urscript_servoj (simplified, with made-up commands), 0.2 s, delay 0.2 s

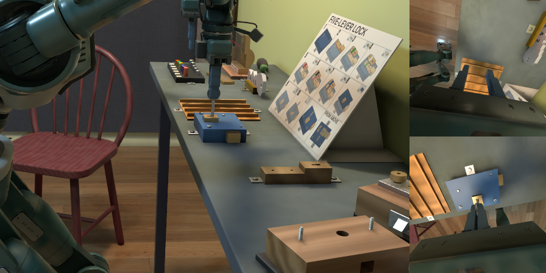R joints 121 8 -115 92 -58 72 71, 425 14 96, -1 -1 -100, 1 -100 1, 3. L joints 116 62 -101 100 -76 99 -52, 443 327 148, 0 1 -100, 100 0 0, 41. Torso joints 310. Base. Camera 153 -1429 438, 17 94 -29, 99 -16 5
right: servoj([2.1123, 0.1363, -2.0061, 1.6000, -1.0080, 1.2604, 1.2414])
right: rq_move(249)
left: servoj([2.0235, 1.0776, -1.7703, 1.7463, -1.3307, 1.7359, -0.9003])
left: rq_move(161)
set_torso([0.310])
set_base([0.000, 0.000, 0.0000])

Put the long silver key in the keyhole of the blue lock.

right: servoj([2.0975, 0.1331, -2.0189, 1.6147, -1.0254, 1.2372, 1.2551])
right: rq_move(254)
set_base([0.000, 0.000, 0.0002])
